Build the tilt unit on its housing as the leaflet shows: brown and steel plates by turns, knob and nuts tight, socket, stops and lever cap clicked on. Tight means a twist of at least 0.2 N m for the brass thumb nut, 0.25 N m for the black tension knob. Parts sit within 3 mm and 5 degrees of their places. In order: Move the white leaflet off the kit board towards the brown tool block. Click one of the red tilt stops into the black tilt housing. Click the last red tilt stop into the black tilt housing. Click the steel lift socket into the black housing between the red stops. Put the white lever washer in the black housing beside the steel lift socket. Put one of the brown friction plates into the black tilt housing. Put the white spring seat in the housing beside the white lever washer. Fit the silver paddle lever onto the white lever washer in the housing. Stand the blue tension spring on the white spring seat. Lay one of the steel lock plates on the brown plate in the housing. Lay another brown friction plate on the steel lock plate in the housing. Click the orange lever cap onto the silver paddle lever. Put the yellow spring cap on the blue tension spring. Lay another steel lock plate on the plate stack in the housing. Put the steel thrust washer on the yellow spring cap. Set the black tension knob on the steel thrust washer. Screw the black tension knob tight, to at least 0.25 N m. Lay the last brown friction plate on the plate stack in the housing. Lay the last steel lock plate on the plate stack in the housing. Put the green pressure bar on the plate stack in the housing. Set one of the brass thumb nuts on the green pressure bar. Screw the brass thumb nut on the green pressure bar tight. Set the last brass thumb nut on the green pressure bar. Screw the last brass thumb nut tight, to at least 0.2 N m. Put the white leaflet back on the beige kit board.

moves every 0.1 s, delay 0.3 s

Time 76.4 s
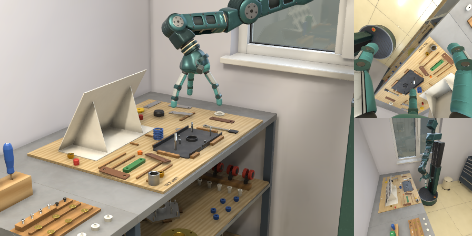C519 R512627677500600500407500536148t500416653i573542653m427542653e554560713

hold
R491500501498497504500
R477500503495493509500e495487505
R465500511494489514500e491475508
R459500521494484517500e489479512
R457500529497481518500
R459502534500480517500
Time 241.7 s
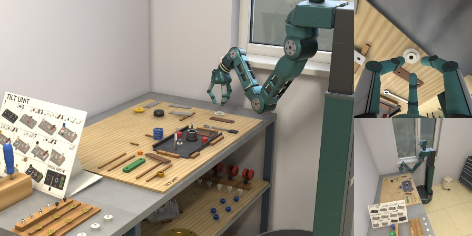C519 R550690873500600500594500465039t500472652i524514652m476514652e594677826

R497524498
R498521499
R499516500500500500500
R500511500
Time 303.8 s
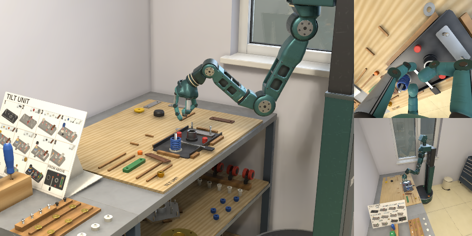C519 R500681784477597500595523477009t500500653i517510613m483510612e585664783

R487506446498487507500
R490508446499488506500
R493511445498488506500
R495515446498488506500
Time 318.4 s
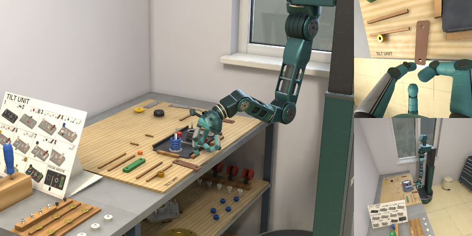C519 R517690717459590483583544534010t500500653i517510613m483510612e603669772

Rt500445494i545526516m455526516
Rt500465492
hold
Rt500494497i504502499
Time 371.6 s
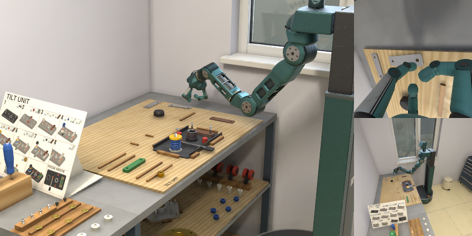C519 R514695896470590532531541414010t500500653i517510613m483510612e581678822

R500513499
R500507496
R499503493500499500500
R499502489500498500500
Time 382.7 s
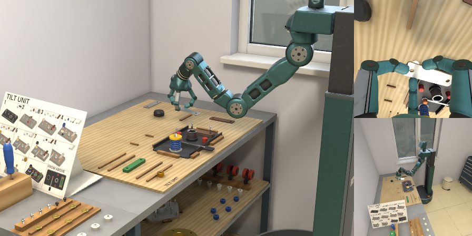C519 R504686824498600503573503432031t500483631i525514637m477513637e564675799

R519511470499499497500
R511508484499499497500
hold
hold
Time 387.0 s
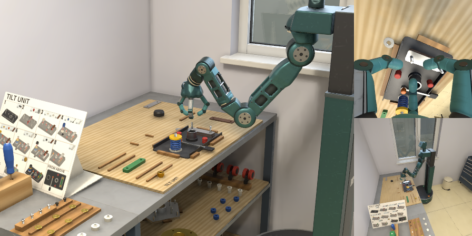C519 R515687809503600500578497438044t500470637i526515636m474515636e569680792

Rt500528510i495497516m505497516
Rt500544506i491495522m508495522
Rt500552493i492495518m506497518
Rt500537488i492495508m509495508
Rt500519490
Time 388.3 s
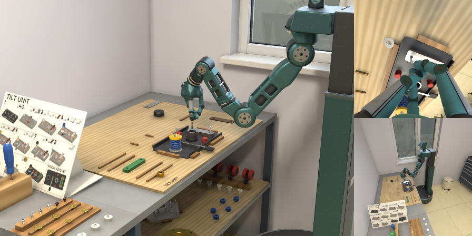C519 R515687809503600500578497438018t500522642i513507633m487508633e569680792

Rt500497501i501501497m498501498
Rt500502497
Rt500490502i500500498
Rt500487503
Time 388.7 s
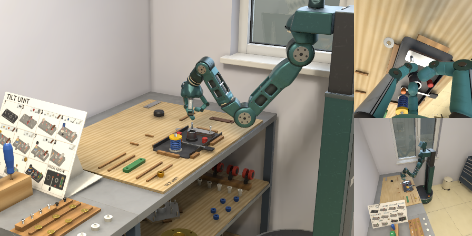C519 R515687809503600500578497438011t500502652i517510615m483510615e569680792

Rt500487503
Rt500487502
Rt500468508
Rt500465507
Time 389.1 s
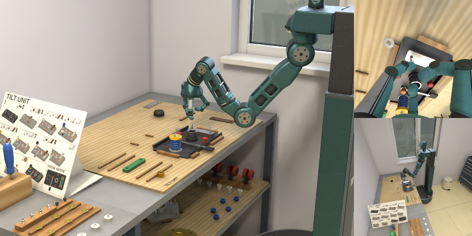C519 R515687809503600500578497438016t500490654i517510612m483510613e569680792

Rt500468503
Rt500475498
Rt500477496
Rt500478495
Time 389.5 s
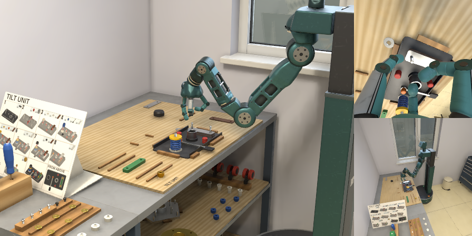C519 R515687809503600500578497438038t500457661i517510612m483510613e569680792

Rt500479493
Rt500486495
hold
hold
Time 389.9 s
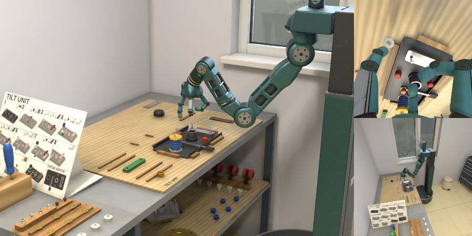C519 R515687809503600500578497438058t500427657i517510612m483510613e569680792

hold
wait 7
R493503487501508501500
R487508475501516502500
R487517472500517502500
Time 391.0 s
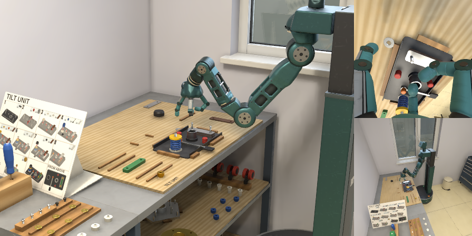C519 R515687809503600500578497438066t500416652i517510612m483510613e569680792

R490524478500513502500
R495518489500507501500
R499507497500503501500
hold
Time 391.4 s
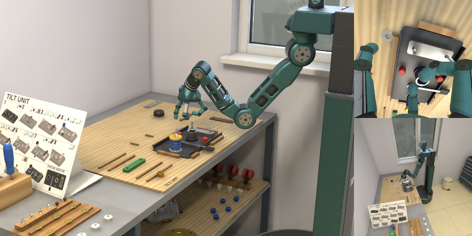C519 R510694799501600500563499422066t500416652i517510612m483510613e570681785

hold
R500510499
R500519500
R502519504
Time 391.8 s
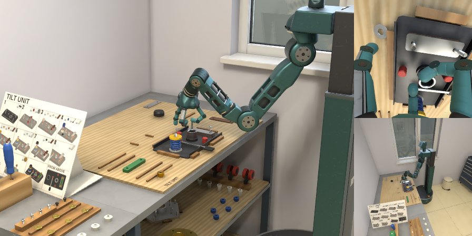C519 R510696798500600500561500421066t500416652i517510612m483510613e570681785

R504512509500502500500
R508506515500504500500
R510502519500505500500
R508502514500504500500t500501500
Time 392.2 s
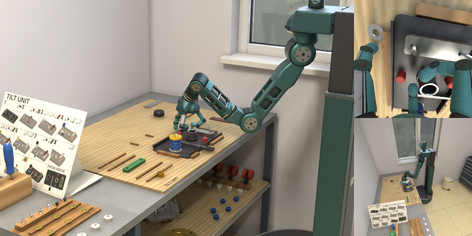C519 R510702799500600500561500421066t500416652i517510612m483510613e574684786

hold
hold
hold
R499500497
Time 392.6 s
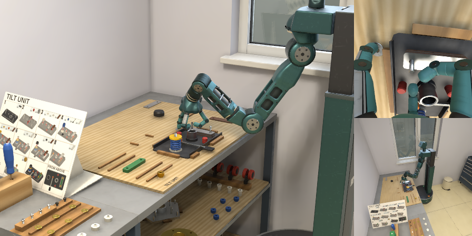C519 R513703805499600500556501417066t500415652i517510612m483510613e576685787

R498499495
R497500494
R497501495
R498502497
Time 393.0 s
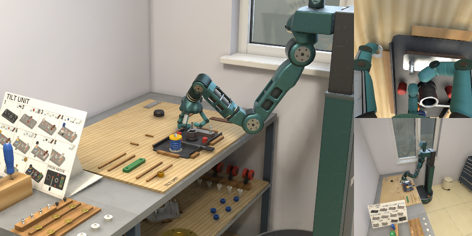C519 R513703804499600501556501417066t500415652i517510612m483510613e576685787

R497502499
R495502501499501499500
R492501501499503499500
R490502502499504499500
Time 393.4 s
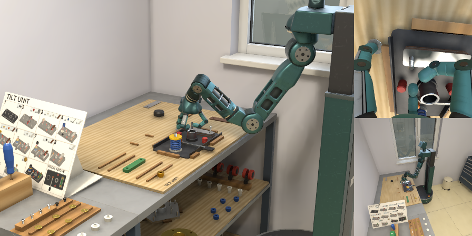C519 R512703802499600501556501417066t500415652i517510612m483510613e575684786

R489502502499503500500
R490502503499502500500
R491501502499502500500
R495501501
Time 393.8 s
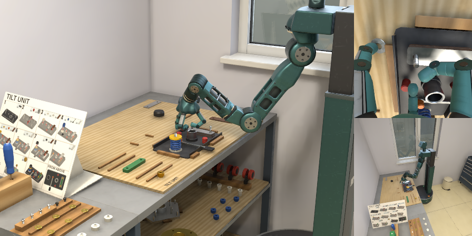C519 R508703803500600501552501414066t500416652i517510612m483510613e572683786

hold
hold
R500488500
R500477501
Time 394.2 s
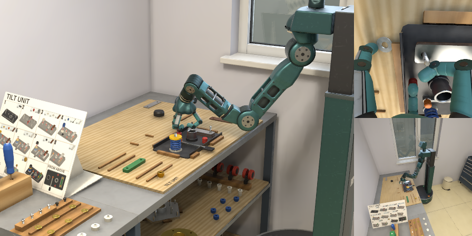C519 R506703803500600500550500414066t500416652i517510612m483510613e571681787

R499470501
R500471500
R500470500
R500473500
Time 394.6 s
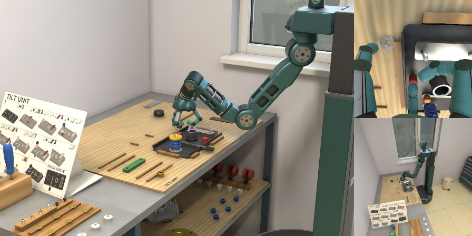C519 R506696804500600500550500414065t500416652i517510612m483510613e567679787

R500483500
hold
hold
hold
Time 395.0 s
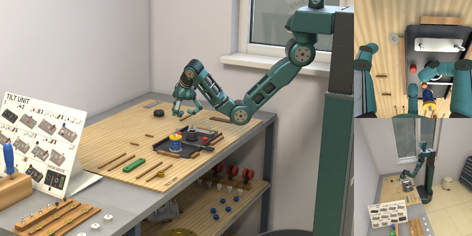C519 R506685803499600500550500414065t500416652i517510612m483510613e562674787

Ri501501504m499501504
Ri509505521m491505521
Ri530517537m470517537
Ri544525533m456525533
Ri545526516m455526516
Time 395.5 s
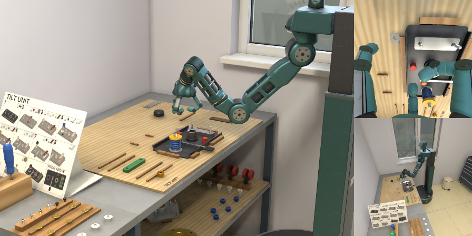C519 R506685803500600500550500414069t500416652i519511620m481511621e562674787

Rt500499500
hold
hold
hold
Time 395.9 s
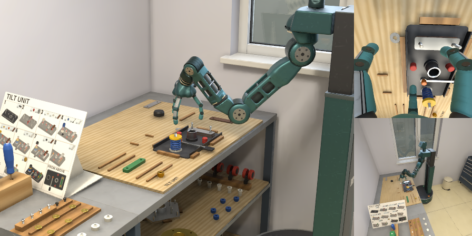C519 R506685803500600500550500414146t500416652i569540653m431540653e562674787

hold
R496501511501500498500t500511500i495497500m504497500
R492504523502499495500t500513500i490494500m509495500
R489511535502498494500t500511500i490494500m510494500
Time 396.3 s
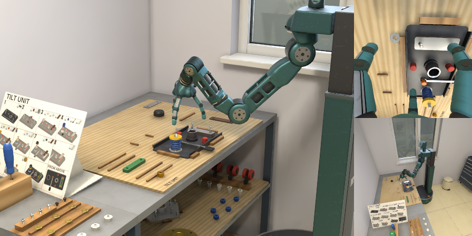C519 R506685804500600500550500414148t500416652i572542652m428542653e562674787

R488518538501497494500t500507500i490494500m509495500
R492523530501498495500t500505500i490494500m509495500
R496525518501499497500t500504500i490494500m509495500
R499517507t500505500i490494500m509495500
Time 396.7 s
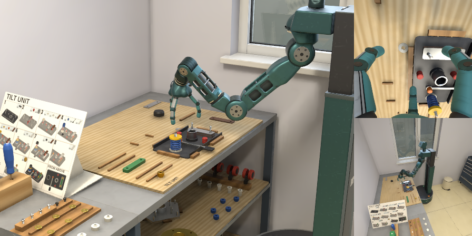C519 R502689816508600502552498415124t500430653i560535653m439535653e559671793

Rt500507500i490494500m509495500
Rt500508500i490494500m509495500
R500500500t500508500i490494499m509495500
Rt500508500i490494494m510494499
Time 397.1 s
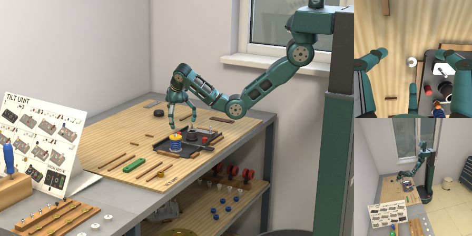C519 R501696821511599503553497415097t500438653i546527653m451528653e560672795

Rt500509500i490494489m510494494
Rt500508500i489494486m511494489
Rt500511496i496498493m511494485
Rt500512491i497498495m503498494
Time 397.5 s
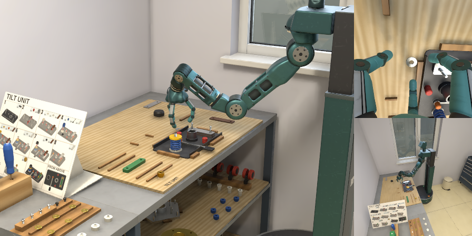C519 R501696821511599503553497415069t500449653i532519644m464521649e560672795

Rt500511488m503498495
Rt500510490i499500499m500500499
Rt500510498i492496495m509495494
Rt500498502i500500499m501500499
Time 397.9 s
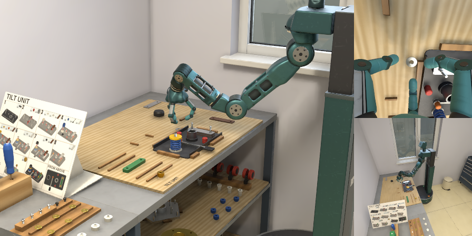C519 R501696821511599503553497415051t500463644i528516637m471517639e560672795

Rt500499497
Rt500502497i497498499m503498498
Rt500498500i501501501m498501500
Rt500500498
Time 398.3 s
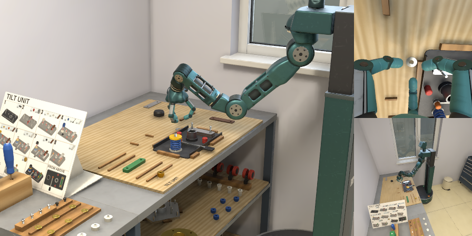C519 R501696821511599503553497415045t500467641i526515635m474515636e560672795

hold
hold
Ri497498502
Ri493496503
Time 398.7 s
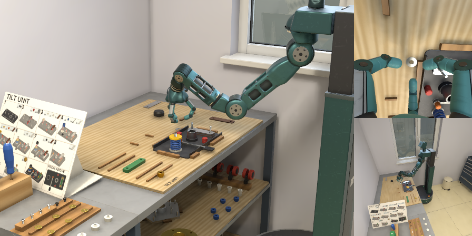C519 R501696821511599503553497415046t500468637i526515636m473516636e560672795

Ri493496503
Ri487492492
Ri487492491
Ri487493490
Ri489493489
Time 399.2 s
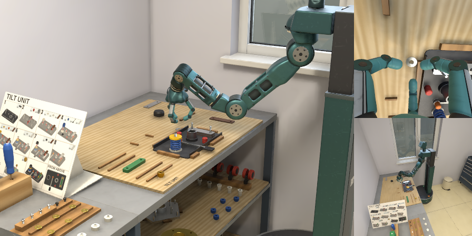C519 R501696821511599503553497415039t500468637i518510638m473516636e560672795

Ri489494488
Ri490494488
Ri491495490
Ri492495492
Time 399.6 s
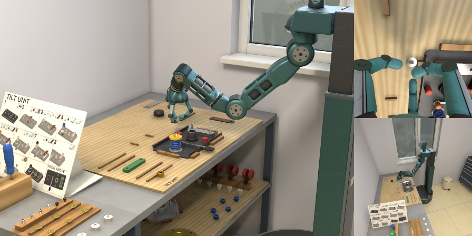C519 R501696821511599503553497415027t500468637i502501623m473516636e560672795

Ri493496492
R500501500i493496492
R500508500i493496492
R500515501i493496492
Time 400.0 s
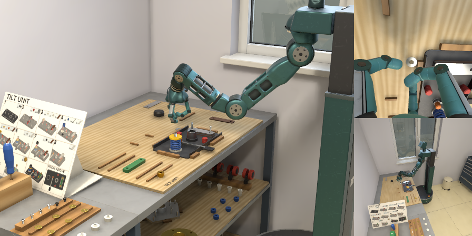C519 R501696821511599503553497415032t500468637i491495611m473516636e560672795

R501518501i494497492
R501517501
R500514500
R500510500
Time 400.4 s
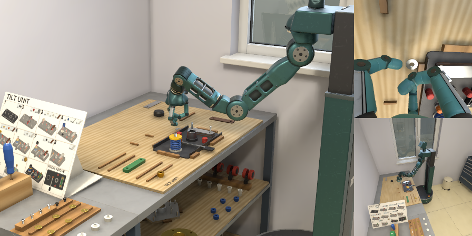C519 R501701821511599503553497415038t500468637i484490602m473516636e562674795

R500506500
R500504500
R500501501
R501500503
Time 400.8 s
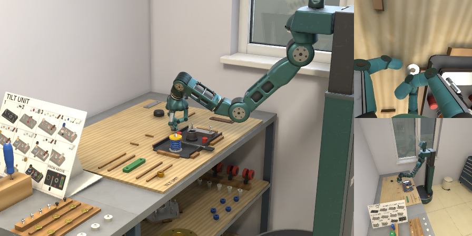C519 R501706821511599503553497415039t500468637i482489599m473516636e564675795

R502500505
R504500507
R504500509
R504500510
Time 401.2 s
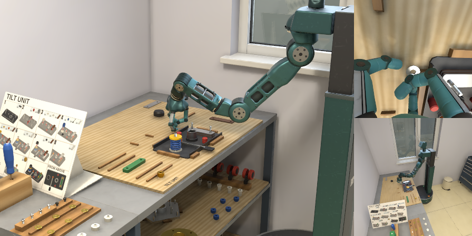C519 R502706823511599503553497415039t500468637i482489599m473516636e564676795

R504500510
R504500509
R503500508
R503500507
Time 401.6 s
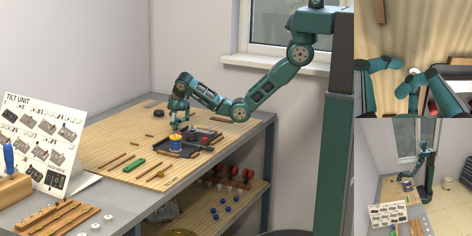C519 R503706826511599503553497415039t500468637i482489599m472516636e565676797

hold
hold
R500500500
hold
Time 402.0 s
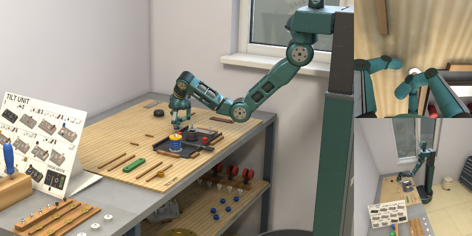C519 R504706829511599503553497415039t500468637i482489599m472516636e566677798

R500498500
R500489499
R499480498499499501500
R498475494498496506500
R499476491497494510500
R500485493497495508500
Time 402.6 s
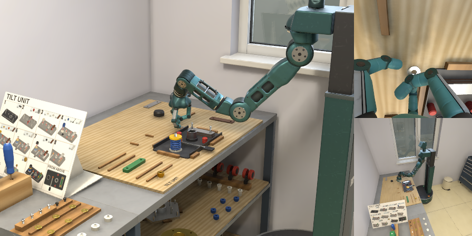C519 R504701828509600502554497416039t500468637i482489599m472516636e565675799

hold
hold
hold
Rt500504500i509505515m504498500
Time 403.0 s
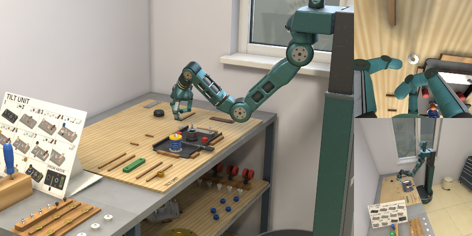C519 R504695826500600500559500419039t500468637i482489599m472516636e566677799

Ri536521535
hold
Ri527515519
Ri517510507
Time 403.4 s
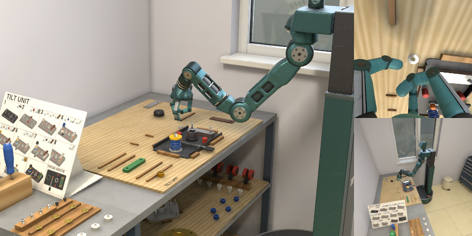C519 R504696826500600500559500419028t500471636i492495616m475514636e566677799

hold
hold
R500500499i502501501
hold
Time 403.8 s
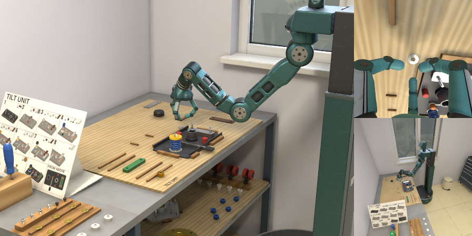C519 R504696826500600500559500419037t500472637i523513636m476514636e566677799

R500500499501500500500
hold
hold
hold
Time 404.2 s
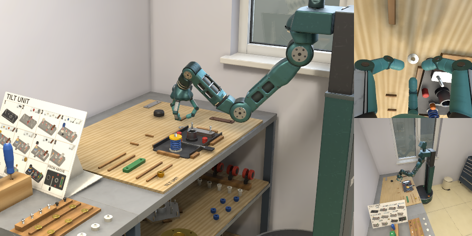C519 R504696826500600500559500419038t500472637i524514636m476514636e566677799

R501510500
R501519501499501500500
R501523501
R500520501
